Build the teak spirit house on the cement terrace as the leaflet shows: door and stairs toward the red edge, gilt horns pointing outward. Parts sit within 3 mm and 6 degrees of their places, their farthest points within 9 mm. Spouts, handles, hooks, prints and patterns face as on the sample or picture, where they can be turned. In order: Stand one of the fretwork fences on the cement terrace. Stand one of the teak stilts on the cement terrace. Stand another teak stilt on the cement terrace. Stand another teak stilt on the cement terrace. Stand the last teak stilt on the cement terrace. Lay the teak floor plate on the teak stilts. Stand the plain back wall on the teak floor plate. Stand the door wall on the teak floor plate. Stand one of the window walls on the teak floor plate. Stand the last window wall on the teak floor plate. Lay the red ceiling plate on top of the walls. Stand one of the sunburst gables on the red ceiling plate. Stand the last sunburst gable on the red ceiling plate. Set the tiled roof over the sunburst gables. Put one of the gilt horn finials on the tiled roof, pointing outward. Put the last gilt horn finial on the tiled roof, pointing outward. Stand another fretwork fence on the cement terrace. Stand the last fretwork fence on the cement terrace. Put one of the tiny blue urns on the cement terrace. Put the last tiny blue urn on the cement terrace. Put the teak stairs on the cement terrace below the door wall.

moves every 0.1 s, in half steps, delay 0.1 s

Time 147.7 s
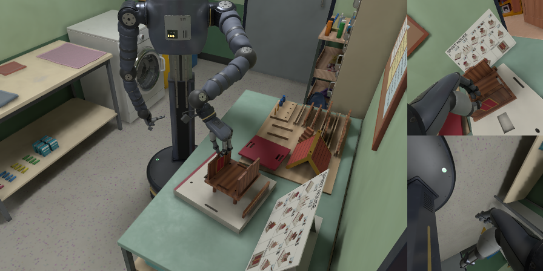C538 R428814691566539564434571525096t515488623i521606624m504606625r487607622l472604602e401698643 L518698480507600495421508561010t514465625i523441625m507440625r490457556l478458551e547638559

L566474548507498496500r500502507l501502506
L581500558510498493500r500501504
L587516564512498495500l500500503
L585516566512496495500r500500502l500500502
L585514566510496493500r500500502l500500502
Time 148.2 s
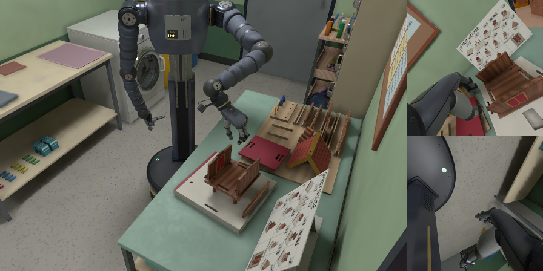C538 R428814691566539564434571525096t515488623i521606624m504606625r487607622l472604602e401698643 L536693493511599502420507560026t515474625i523433625m507432626r490460562l479461557e566634566

L585514566510498493500r500500502
L588514566510498493500r500500502
L588514566512498495500
L587516564512498495500
L585516566510496493500
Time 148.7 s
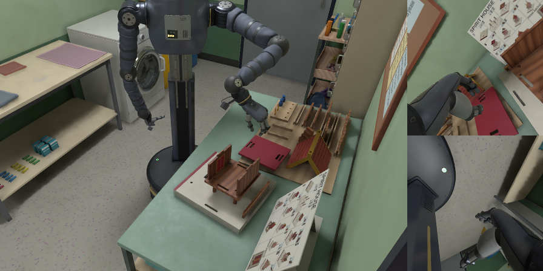C538 R428814691566539564434571525096t515488623i521606624m504606625r487607622l472604602e401698643 L560696512516598511419506559027t515474625i523433625m507432626r490460565l478461559e586633580

L585514566510496493500
L587514564510498493500
L587514564510498493500
L585514566510498493500
L585514566512498495500
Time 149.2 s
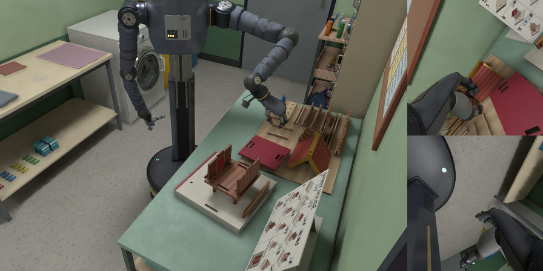C538 R428814691566539564434571525096t515488623i521606624m504606625r487607622l472604602e401698643 L582700528521596520418506558027t515474625i523433625m507432626r490460566l478461559e599630597

L587514564510496493500
L587514564510496493500
L585516566510498493500
L585514566510498493500
L587514564510498493500
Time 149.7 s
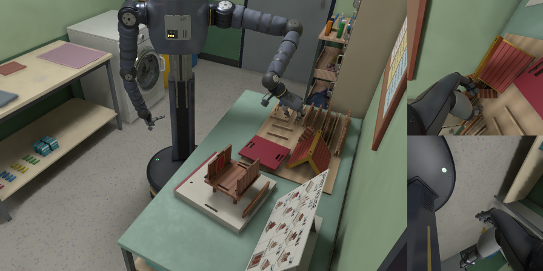C538 R428814691566539564434571525096t515488623i521606624m504606625r487607622l472604602e401698643 L606704547526592530417505556027t515474625i523433625m507432626r490460566l478461559e607627614

L587514564510498493500
L585514566510498493500
L587516567510496493500
L585516566509496495500
L587514564509498495500
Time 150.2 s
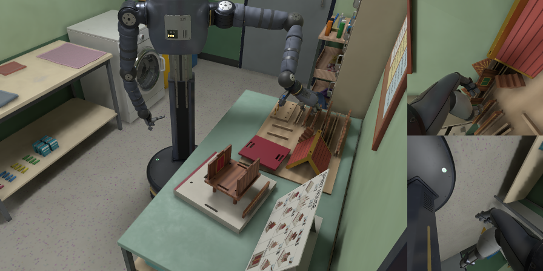C538 R428814691566539564434571525096t515488623i521606624m504606625r487607622l472604602e401698643 L632708567530586540416504554027t515474625i523433625m507432626r490460566l478461559e610623628

L587514564510498493500
L585514566510498493500
L585514566510498493500
L582514563509498492500
L574514557507498493500
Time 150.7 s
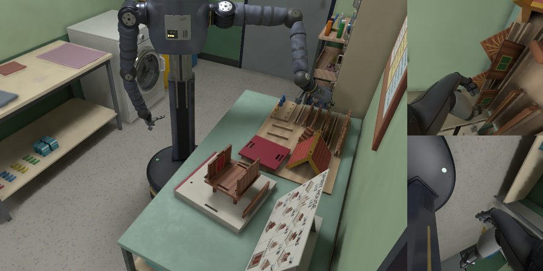C538 R428814691566539564434571525096t515488623i521606624m504606625r487607622l472604602e401698643 L656712586534580549415504553027t515474625i523433625m507432626r490460566l478461559e611621636

L556510543507498496500
L536504527
L515500510
hold
L500500500
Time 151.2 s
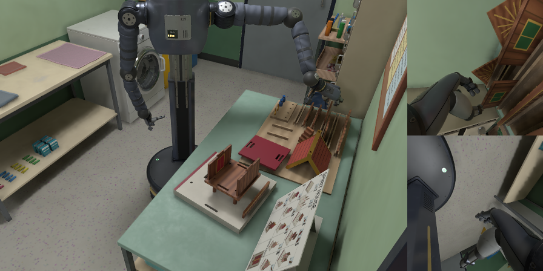C538 R428814691566539564434571525096t515488623i521606624m504606625r487607622l472604602e401698643 L670715596536577553414504552027t515474625i523433625m507432626r490460566l478461559e611621637

hold
hold
L499508499500500497500
L499518499
L499530499
L499538499
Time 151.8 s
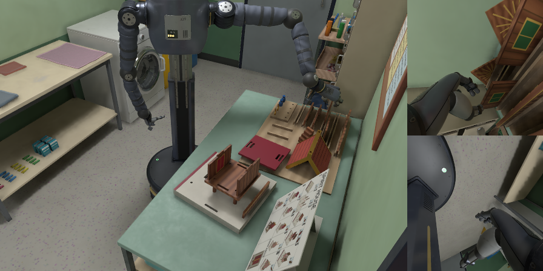C538 R428814691566539564434571525096t515488623i521606624m504606625r487607622l472604602e401698643 L670716596537576553415505552027t515474625i523433625m507432626r490460566l478461559e611622635

L499534499
L500524500
L499512501
hold
hold
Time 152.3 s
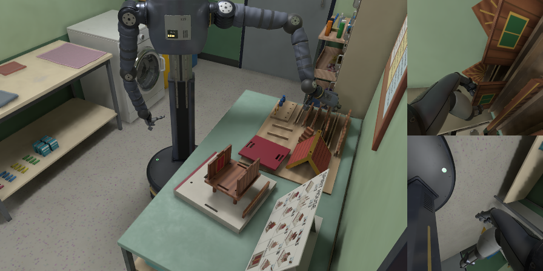C538 R428814691566539564434571525096t515488623i521606624m504606625r487607622l472604602e401698643 L670724595537576553414505552027t515474625i523433625m507432626r490460566l478461559e610626630

hold
Lt500494500i500504500m499505500
Li500505500m499506500
Lt500494500i500505500m500506500
Lt500494500i500505500m500506500
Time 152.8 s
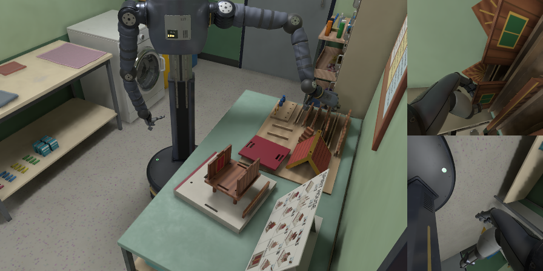C538 R428814691566539564434571525096t515488623i521606624m504606625r487607622l472604602e401698643 L669724596537576553415505552017t515469625i523437625m506437626r490460566l478461559e610626631

Lt500495500i500505500m500506500
Lt500495500i500505500m500506500
Lt500494500i500505500m500506500
Lt500498500i500505500m500501500
Lt500499499i500506500
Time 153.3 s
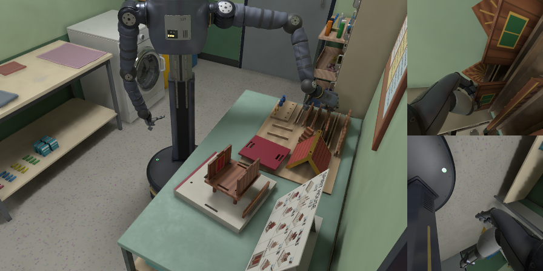C538 R428814691566539564434571525096t515488623i521606624m504606625r487607622l472604602e401698643 L669724596537576553415505552005t515464625i524443626m506444627r490460566l478461559e610626631

Lt501493498i500502499m500504498
Lt501488496i499504498m500507497r500500498l501500499
Lt501483495i499505497m499508497r500500497l501500497
Lt501485495m499507497
Lr500500497
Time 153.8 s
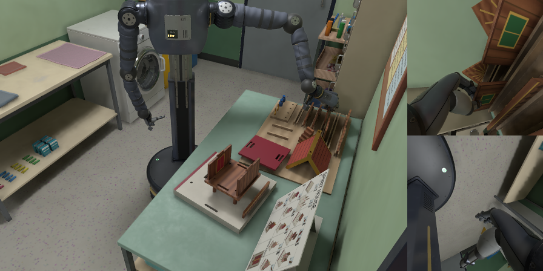C538 R428814691566539564434571525096t515488623i521606624m504606625r487607622l472604602e401698643 L669724596537576553415505552003t515463625i524444626m506445626r490460563l479460557e610626631

Li498506498r500500497l500500498
Ll500500498
Lr500500497l500499498
hold
Lr500499497l500499498
hold
L500498500
L500486500r499499499l500499498
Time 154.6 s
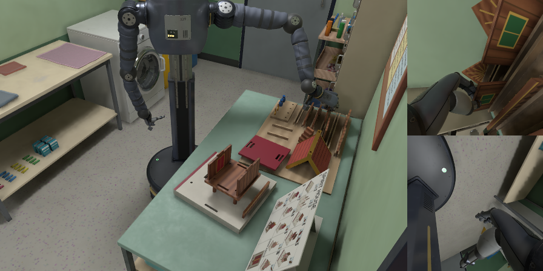C538 R428814691566539564434571525096t515488623i521606624m504606625r487607622l472604602e401698643 L669724596537576553415505552003t515463625i523444626m506445626r491459557l479459553e610626631

L499468499
L497440497
L488422490r500499499
L462434470501510499500
L436458445501520499500
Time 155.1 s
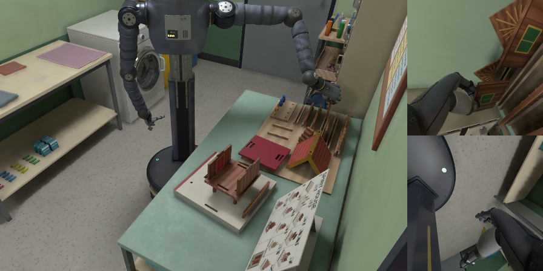C538 R428814691566539564434571525096t515488623i521606624m504606625r487607622l472604602e401698643 L667710594537576553415505552003t515463625i523444626m506445626r490458556l478458551e611620637

L423474432500524500500
L421482432500524500500
L419484433500524500500
L419484433500522500500
L421484432501522501500
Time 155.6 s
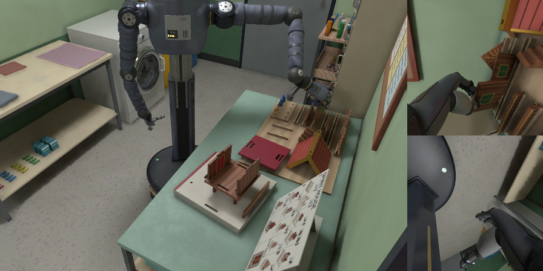C538 R428814691566539564434571525096t515488623i521606624m504606625r487607622l472604602e401698643 L647704575549576543429506570003t515463625i523444626m506445626r490458556l478458551e611619637

L421484432501524501500
L421484432500524500500
L421482432500524500500
L422482433500524500500e496512455
L420484435500524500500e493508452
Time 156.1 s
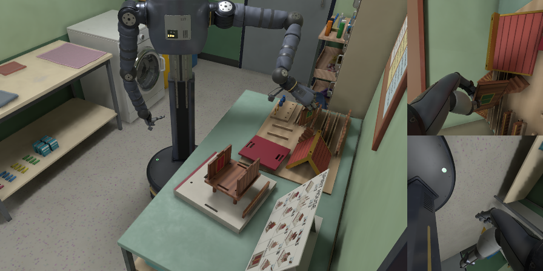C538 R428814691566539564434571525096t515488623i521606624m504606625r487607622l472604602e401698643 L627700558556576533445505583003t515463625i523444626m506445626r490458556l478458551e610623629

L421482432500524500500
L420484435501522501500
L422482433501522501500
L421482432500524500500
L422482433500524500500
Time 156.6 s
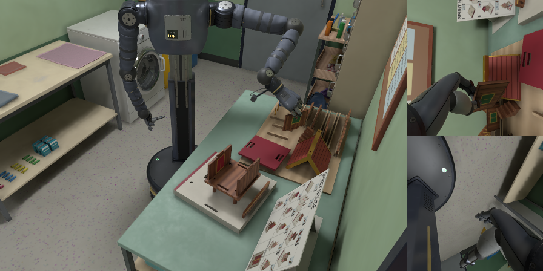C538 R428814691566539564434571525096t515488623i521606624m504606625r487607622l472604602e400698643 L604694537563576519467504594003t515463625i523444626m506445626r490458556l478458551e607627615

L422484433500524500500
L422484433499524501500
L422482433499524501500
L422482433500524500500
L420482435500524500500
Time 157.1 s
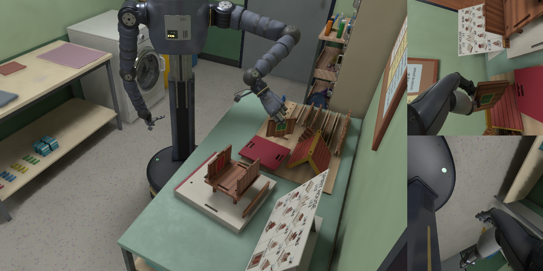C538 R428814691566539564434571525096t515488623i521606624m504606625r487607622l472604602e400698643 L582690518565576504489505599003t515463625i523444626m506445626r490458556l478458551e601629599

L420482435500524500500
L422482433500524500500
L422484433499524501500
L422482433499524501500
L423482435500524500500
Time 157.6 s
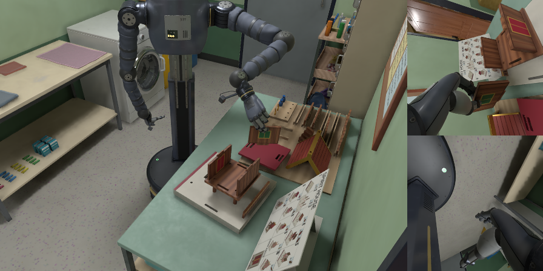C538 R428814691566539564434571525096t515488623i521606624m504606625r487607622l472604602e400698643 L560685499564576489511504599003t515463625i523444626m506445626r490458556l478458551e590631584

L423482435500524500500t501487496i499507497m500508496r500499500
L427484436500522500500
L433484442499520501500
L451488458499516501500
L471492475500510500500
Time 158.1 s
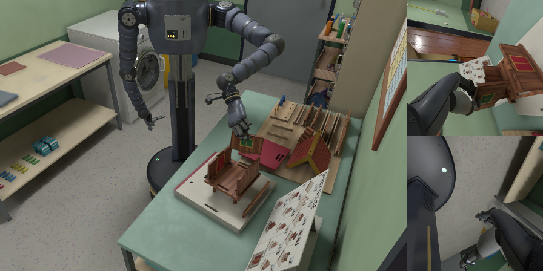C538 R428814691566539564434571525096t515488623i521606624m504606625r487607622l472604602e400698643 L541681481561576477531504595003t515463625i524445625m507445626r490457556l478458551e577630572

L488496490500506500500
hold
hold
L500500500
hold
L497502500500498497500e495486494
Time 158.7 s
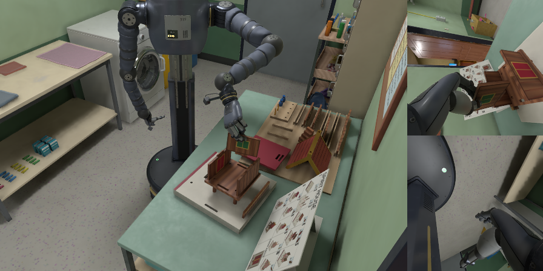C538 R428814691566539564434571525096t515488623i521606624m504606625r487607622l472604602e400698643 L538680479560576475535504594003t515463625i524445625m507445626r490457556l478458551e574629570

L497504500503496494500e488480490
L497512500503496494500
L499522499503498497500e488500492
L501528501501504499500e494504497
Re500500500 L504526504500508500500
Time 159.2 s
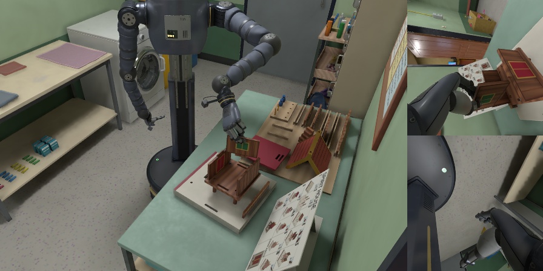C538 R428814691566539564434571525096t515488623i521606624m504606625r487607622l472604602e401698643 L538683479563574477533501594003t515463625i524445625m507445626r490457556l478458551e572627567

L509530513500516500500
L511534517500526500500
L512536519500530500500
L513538518500532500500
L512534516500528500500
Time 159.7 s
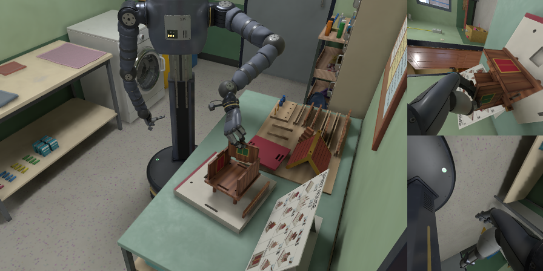C538 R428814691566539564434571525096t515488623i521606624m504606625r487607622l472604602e401698643 L540692482558574467549501587003t515463625i524445625m507445626r490457556l478458551e578630572

L508528512500522500500t502486495i499505498
L504522507500512500500
L500518503
L499510501
hold
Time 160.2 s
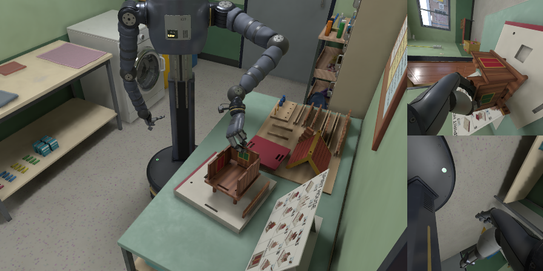C538 R428814691566539564434571525096t515488623i521606624m504606625r487607622l472604602e401698643 L541699484552574457563501578003t515463625i524444625m507445626r490457556l478458551e583632577

L500500500
hold
hold
L500500500501504499500
L501500499503506500500
L503504500503506500500
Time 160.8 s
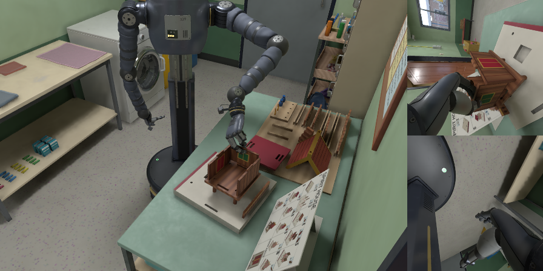C538 R428814691566539564434571525096t515488623i521606624m504606625r487607622l472604602e401698643 L541700484552574457563500578003t515463625i524444625m507445626r490457556l478458551e583632577

L501510501
L501510501501502499500
L500508500
hold
L499504501
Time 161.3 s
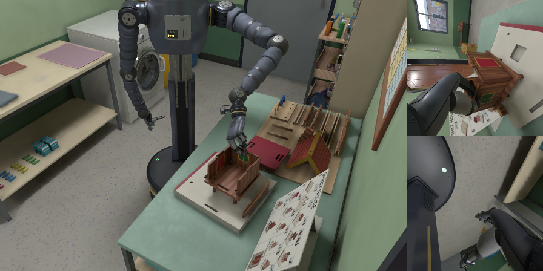C538 R428814691566539564434571525096t515488623i521606624m504606625r487607622l472604602e401698643 L542702484551575457566498575003t515463625i524444625m507445626r490457556l478458551e583632577

hold
hold
L501508499
L501512499
L500516500
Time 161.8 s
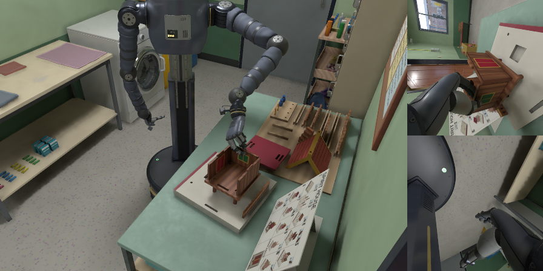C538 R428814691566539564434571525096t515488623i521606624m504606625r487607622l472604602e401698643 L541702484551574457566498575003t515463625i524444625m507445626r490457556l478458551e582633577

L501516501
L503514500
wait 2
L503506500t502490497i499504499m499506497
Lt501497499i500501499m500502499
L501504499t500501500i500499500m500499500
L501500499500500500500t500502500i500498500m500498500
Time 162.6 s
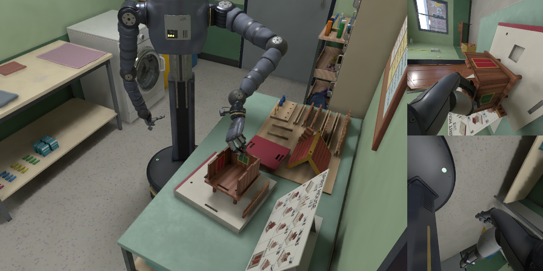C538 R428814691566539564434571525096t515488623i521606624m504606625r487607622l472604602e401698643 L541704484551574457566499575004t515464625i524444625m507445625r490457556l478458551e582634576

L501486499t500503500i500496500m500496500
L503468500t500504500i500495500m500496500
L511446506499496501500t500509500i500490500m500489500r500502503l500502504
L523440516499488501500t500507500i500493501r500503504l500501503
L548464532500476500500r500501505l501502506
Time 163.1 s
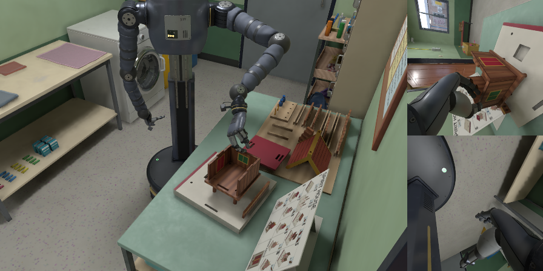C538 R428814691566539564434571525096t515488623i521606624m504606625r487607622l472604602e401698643 L543696485551574457564499577020t515471625i524436625m507436625r490458558l478459553e584630578

L568498544500468500500r500501503
L579514550499464501500i500499500m499500500l500500503
L582516550499462501500r500500502l500500502
L580518548500462500500r500500502l500500502
L579516550499462499500r500500502
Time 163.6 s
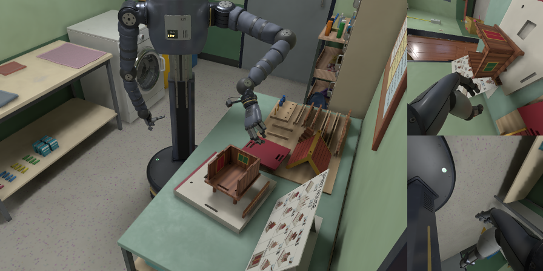C538 R428814691566539564434571525096t515488623i521606624m504606625r487607622l472604602e401698643 L563696498561575475537501593026t515474625i524433626m506432625r490460562l478460558e593629587

L579518550499462499500r500500502
L580516548500462500500r500500502
L582518550500462500500r500500502
L582516550497462500500
L582516550497462500500
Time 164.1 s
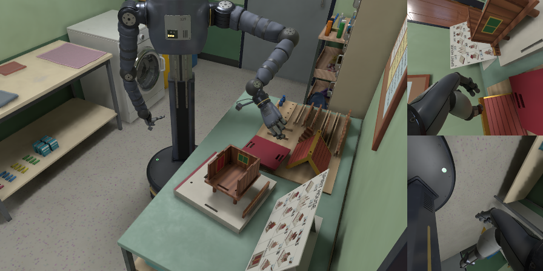C538 R428814691566539564434571525096t515488623i521606624m504606625r487607622l472604602e401698643 L585700512567575497502502600026t514474625i524432626m506433625r490460566l478461559e599631596

L582516550500462500500
L582518550500462500500e512494522
L583516549500464500500
L583516549500464500500
L582516550499462501500
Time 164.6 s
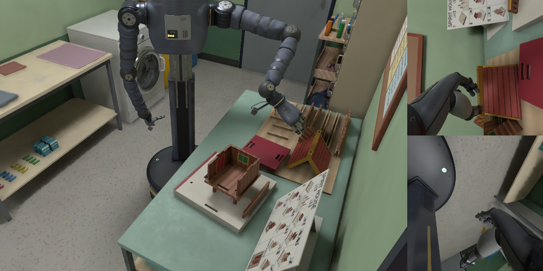C538 R428814691566539564434571525096t515488623i521606624m504606625r487607622l472604602e401698643 L606705526564575518470503595026t514474625i524432626m506433625r490460566l478461559e602630603

L582516550497462500500
L584516550499462499500
L583516549500462500500
L583516551499462501500
L583516551499464501500
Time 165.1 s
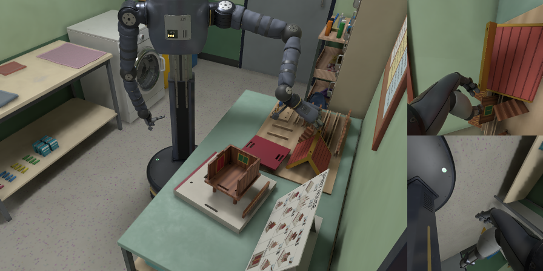C538 R428814691566539564434571525096t515488623i521606624m504606625r487607622l472604602e401698643 L631710542552576540435504576026t514474625i524432626m506433625r490460566l478461559e605631608

L584516550500464500500
L580516548499464499500
L573514544497468500500
L554510532500476500500
L533506521500484500500
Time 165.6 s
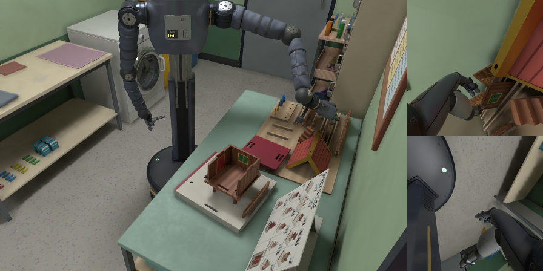C538 R428814691566539564434571525096t515488623i521606624m504606625r487607622l472604602e401698643 L652714555536577554414504551026t514474625i524432626m506433625r490460566l478461559e605632610

L514502509
hold
L500498500
hold
L500502500
L500508500
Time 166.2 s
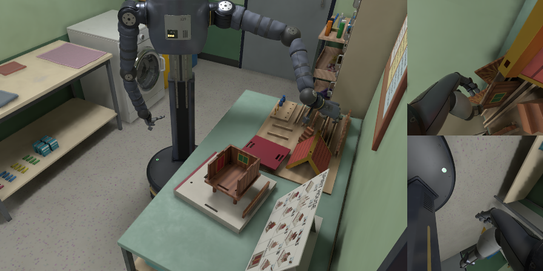C538 R428814691566539564434571525096t515488623i521606624m504606625r487607622l472604602e401698643 L655715557533577555412504547026t514474625i524432626m506433625r490460566l478461559e604633609

L499518501501500499500
L499530501
L497538500500502497500
L500532500
L500522500
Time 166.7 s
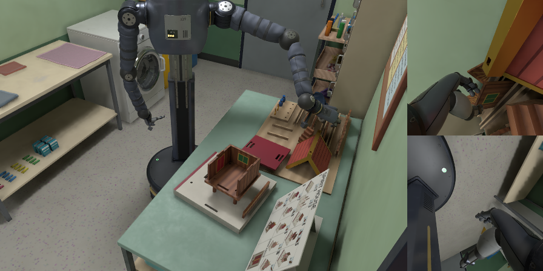C538 R428814691566539564434571525096t515488623i521606624m504606625r487607622l472604602e401698643 L655721557534576555412505547026t514474625i524432626m506433625r490460566l478461559e603637606

L500512500
L497504500
hold
hold
Lt501494500i500506500m500504500
Lt501493500m500505500
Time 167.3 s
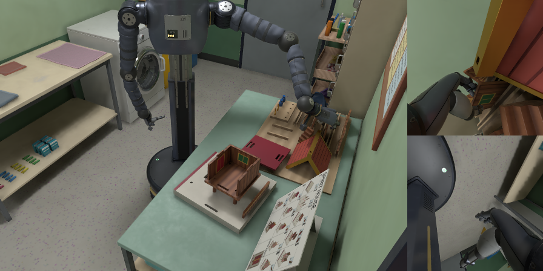C538 R428814691566539564434571525096t515488623i521606624m504606625r487607622l472604602e401698643 L654724557535576555412505548026t514474625i524432626m506433625r490460566l478461559e602638605

Li500507500m500505500
Lt500494500i500507500m500505500
Lt500495500i500507500m500505500
Lt500494500i500507500m500505500
Lt500494499i500507499m500506499
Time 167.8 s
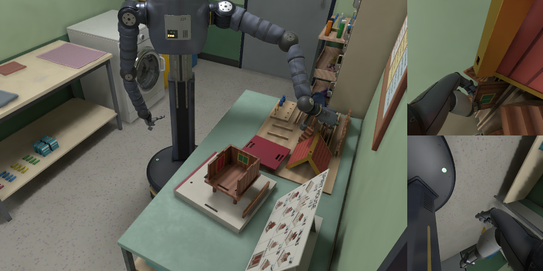C538 R428814691566539564434571525096t515488623i521606624m504606625r487607622l472604602e401698643 L654724557535576555412505548009t515465625i524443626m506440626r490460566l478461559e602638605

Lt500499499i500502499m500505500
Lt500496499i499504499m500501500
Lt500491498i498505499m500501499r500500499
Lt501486496i498507498m500502498r500500497l501500498
Lt502484495i498508497m500505497
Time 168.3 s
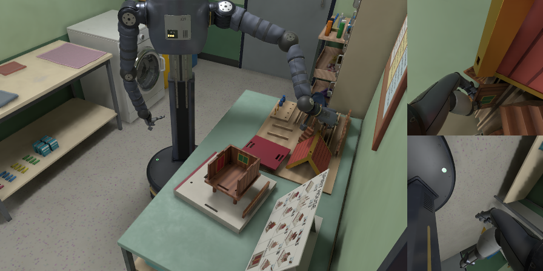C538 R428814691566539564434571525096t515488623i521606624m504606625r487607622l472604602e401698643 L654724557535576555412505548005t515464625i524446626m506443626r490460566l478461559e602638605

Lt502486495r500500497l501500497
Lr500500497
Ll500500498
Lr500500497l500500498
hold
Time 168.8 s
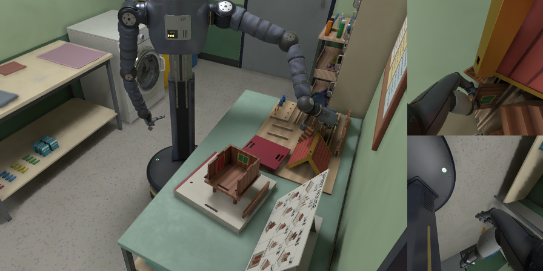C538 R428814691566539564434571525096t515488623i521606624m504606625r487607622l472604602e401698643 L654724557535576555412505548003t515463625i524445626m506443625r490460561l479461555e602638605

Lr500499497l500499498
hold
Lr500499498l500499498
L500498500
L500486500r499499498l500499498
L500468500
L499440499
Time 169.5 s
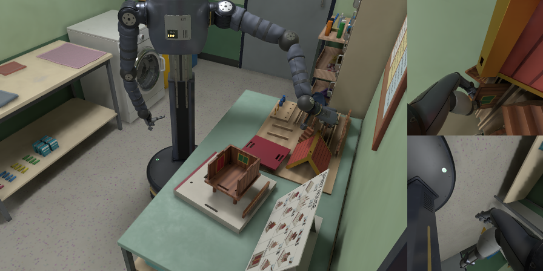C538 R428814691566539564434571525096t515488623i521606624m504606625r487607622l472604602e401698643 L654722557535576555412505548003t515463625i524445626m506443625r490458557l478459551e602638606

L493418495
L472414482500510500500
L450420467501520501500
L439426458501522501500
L435428454501522499500
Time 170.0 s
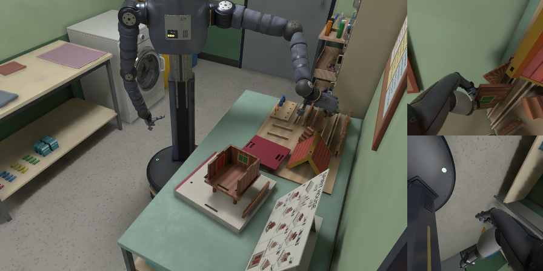C538 R428814691566539564434571525096t515488623i521606624m504606625r487607622l472604602e401698643 L647701552540576551417505556003t515463625i524446626m506443625r490458556l478458551e606629613

L432430453501524499500
L434432455500524500500
L434434455500524500500
L431440452501524501500e496482481
L427448448501526501500
